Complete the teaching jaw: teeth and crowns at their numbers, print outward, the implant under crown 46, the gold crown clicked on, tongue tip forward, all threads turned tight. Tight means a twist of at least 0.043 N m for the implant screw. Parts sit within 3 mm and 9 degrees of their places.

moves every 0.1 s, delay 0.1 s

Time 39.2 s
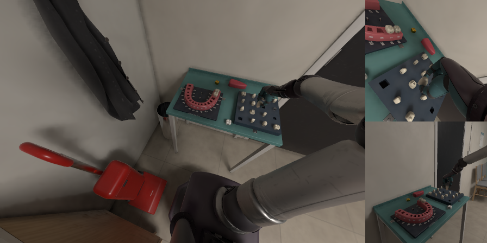C557 R606623363500600500492500600010t515528624i515563626m507544566r490540559l479540553e577533264

R425499523500473501500m500501498r500501498l500501499
R425499524501473501500l500501499
R426499524501473500500
R427499523501473500500r500501499
R430499522500474500500
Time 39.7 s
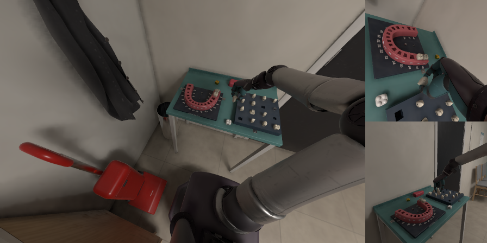C557 R578623372500600500457500590011t515528624i515563626m507545563r490542557l478541551e577535271

R436501519500476501500
R451508515500482501500
R467517510500488501500
R482522504500493500500
R492523501501497500500
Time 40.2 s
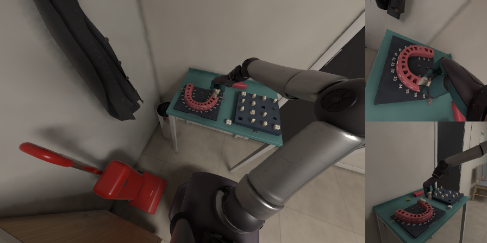C557 R550625381500600499428500570011t515528624i515563626m507545563r490542556l478541551e578540283

R498516499
hold
hold
hold
hold
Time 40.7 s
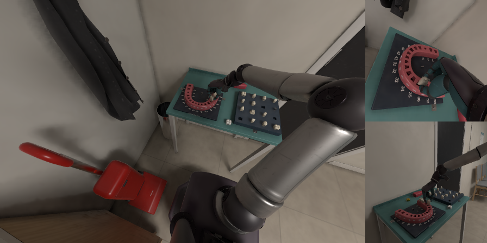C557 R548631382500600500426500568011t515528624i515563626m507545563r490542556l478541551e580542286

R501501501500501500500
R501504502500502500500
R501509502
R500513500
R500514499
R500512499t500506498i501494498
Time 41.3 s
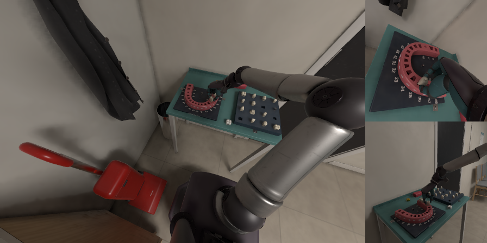C557 R548635383500600500428500569011t515528624i515563626m507545563r490542556l478541551e580543287

R500508499t500502500i500498500
Rt500499500i500501500
R500500499t500497500i500503500
R500496499t500495500i500506500
R500487499t500493500i500509500m500501503r500500503l500499501
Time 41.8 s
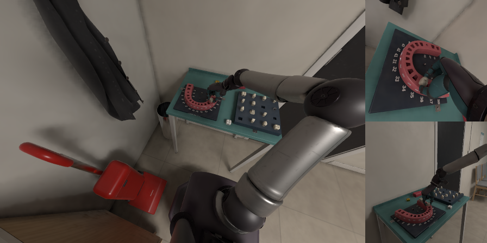C557 R548637383500600500428500569014t515526624i515565626m507545563r490542556l478541551e581545289

R502477498500501500500t500497500m500498507r500499504l501498505e491491491
R512470492500506500500i500503500m499498508r500500505l500499504
R524470485500511500500t500501500i500499500m499499507r500499504l500499503
R541478475500519500500t500501500m499501504r500500504l500500502
R554489467500525500500m500500502r500500502
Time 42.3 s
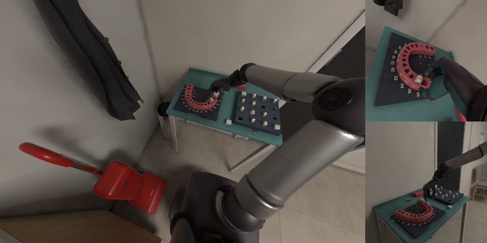C557 R553628380500600500433500575021t515522624i515572626m506543572r490541562l478540556e578540283

R563498462500529500500m500500502r500500502l501500502
R566501460500531500500r500500502
R566502460500531500500l500500502
R566502460500531500500r500499501
R566502459500531500500
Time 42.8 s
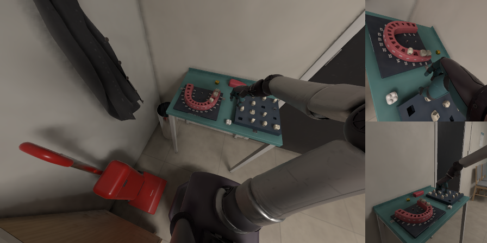C557 R579627364500600500470500596020t515522624i515572626m506543574r490541565l479540558e573532266

R566501459499531500500r500499501
R565501459499531500500l501499501
R564502461500530500500t500501500
R558505464500527499500
R550510469500523499500
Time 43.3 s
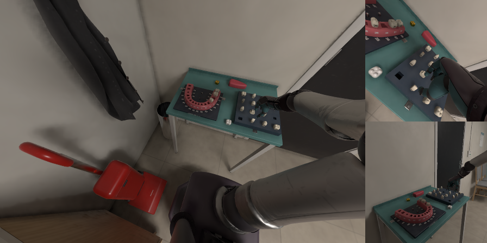C557 R607628348499600500515500599020t515522624i515572626m506543574r490540566l479539560e568529257

R535520478499516499500
R520529487500510500500
R508532494
R502529497
R500518499
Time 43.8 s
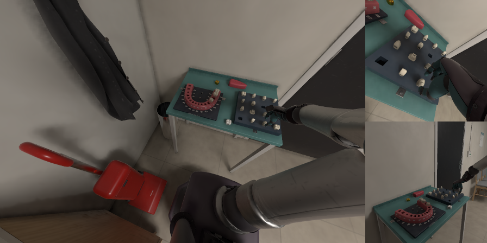C557 R618638341499600500534500594019t515523624i515572626m506543574r490540566l479539560e572530258

R500509499
hold
hold
hold
Rt500505500i500494500
R499500500
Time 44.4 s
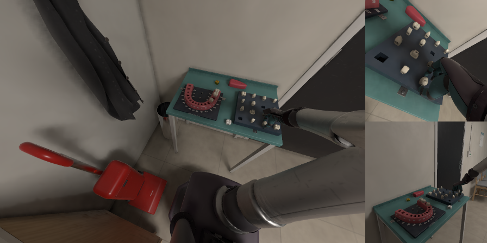C557 R619641341500600500534500594019t515523624i515571626m506543574r490540566l479539560e575531259

R499501500i500494500
Rt500504500i500493500
Rt500504500i500494500
R499497499t500504500i501493500
R499488498t500506498i501492497m500500499r500500499l500500499
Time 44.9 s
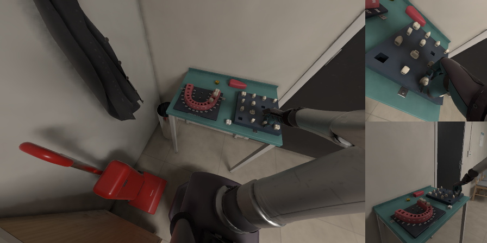C557 R618642341500600500534500594010t515528625i515564626m506543574r490540566l479539560e575531259

R499476499t501513496i502486495m500500497r500500497l500500498
R494460502500498500500t502519493i503481492l501500497
R486450506499495500500i503483494m500500497r500500497
R467454516500488500500t501520494i503482494m500500497r500500497l501501497
R449466524500482500500m500500497
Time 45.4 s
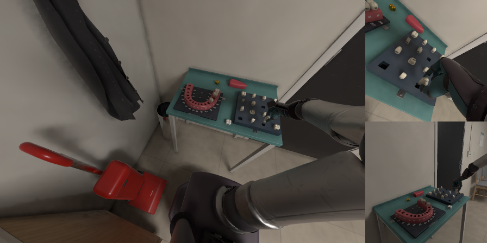C557 R615628342500600500531500595008t515529624i516561625m506543571r491540563l480539557e568529256

R435481531500477500500m500500497r500500497l500500498
R430491534500475500500t502518494i503481493m500500497r499500497l500500498
R428496535500474500500
R428497535500474500500m500500497r500501497l500501498
R427497535500474500500
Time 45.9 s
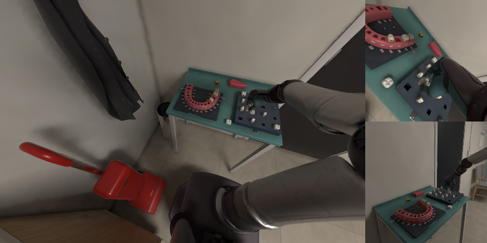C557 R588622356500600500497500600008t515530624i515562626m506544567r490540559l479540553e563528256

R427497535500474501500m500500497r500501498l500501498
R427498534500474501500
R429498534500474501500
R434498531501476500500m500501499r500502499l500501499
R442501527501479500500
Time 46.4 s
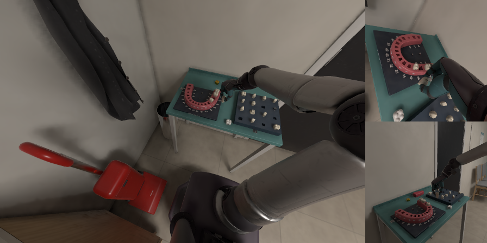C557 R558621371500600499460501592008t515530624i515562626m506544563r490541557l479541551e567530267

R459511519501485500500
R475521511500491501500
R489526504
R496525501
R499517499
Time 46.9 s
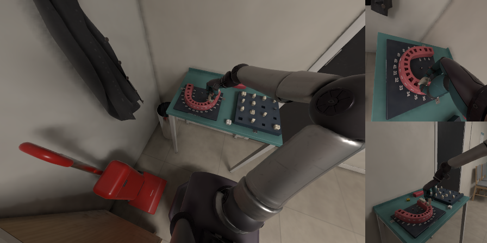C557 R544628378500600499444501583008t515530624i515562626m506545563r490543556l478542551e570535278

R500509499501500500500
hold
hold
hold
R501501500
R501504501
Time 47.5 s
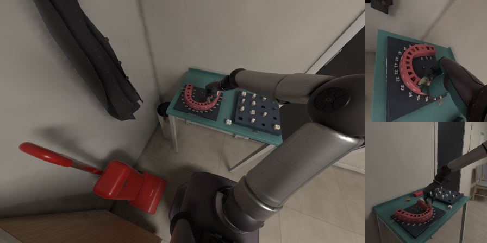C557 R543631378500600500444500583008t515530624i515562626m506545563r490543556l478542551e571537280

R501509500
R501512499
R500513498
R500512499t501514496i502485495
R500508499t501505499i501495499
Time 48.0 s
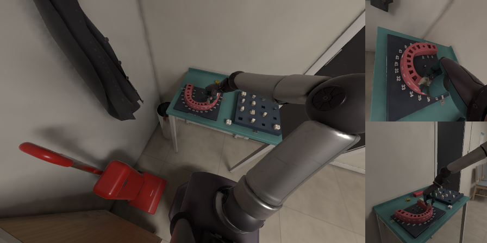C557 R544634378500600500444500583008t515530624i515562626m506545563r490543556l478542551e573538282

Rt500499500i500501500
R501499499t500497500i500503500
R501495499t500495500i500505500
R501485499t500493500i500508499m500501503r500500503l500499503
R503475500500501500500t500496500i500506499m500499504r500499504
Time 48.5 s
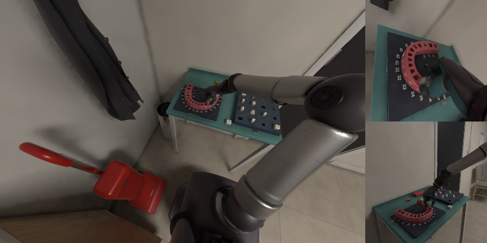C557 R544637378500600500444500583012t515527624i515564626m506545563r490543556l478542551e573538283

R518470503500506500500t500499500i500503500m500498508r500498507l501498506
R537473507500513500500m500499508r499499504l500499503
R557483511500520500500r499501504
R570491514500524500500m500500502r500500502l500500502
R578498516500527500500m500500502r500500502
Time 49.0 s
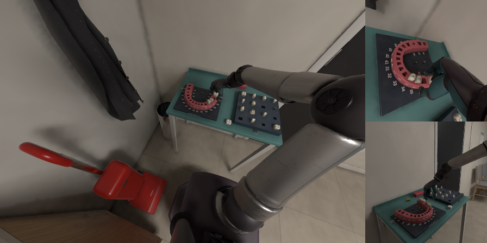C557 R554627381500600500455500589019t515523624i515571626m506543572r490541563l478540556e571536279

R582501517501528500500
R582502517501528500500r500499501l501500502
R582501517500528500500r500499501
R581501516500528500500
R580501516500528499500r500500501
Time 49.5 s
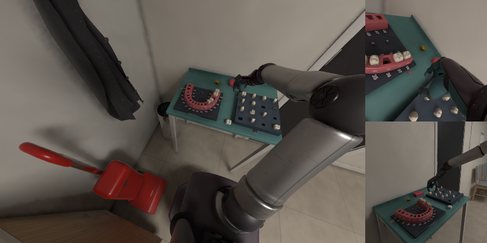C557 R587627388499600500494500600019t515523624i515571626m506543574r490541565l479539559e574538283

R576504515500526499500r500500501
R568507514500523499500
R550518510500517499500
R530528506501511499500
R513534502
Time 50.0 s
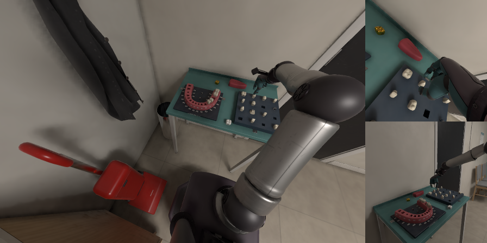C557 R618630394499600499529501596019t515523624i515571626m506543574r490540566l479539559e577546293

R504531500
R501520499
R500510499
hold
hold
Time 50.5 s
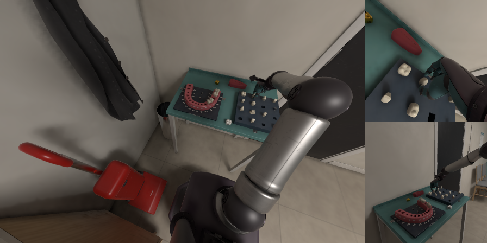C557 R621641395500600500534500594019t515523624i515571626m506543574r490540566l479539559e579550297

hold
Rt500505500i500494500
R499500499
R499501499i500494500
Rt500504500i500494500
